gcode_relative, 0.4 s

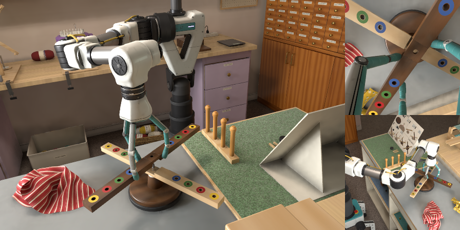R 639 -370 128, -1 0 -100, 85 53 -1, 80, tips 0 -9 200, 56 34 199, -56 33 200. Base. Camera 1261 -475 588, -85 28 -46, 34 94 -6

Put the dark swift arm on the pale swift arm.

G91 G1 X1.2 Y1.0 Z-7.8 A0.0 B0.0 C0.5 S65.3
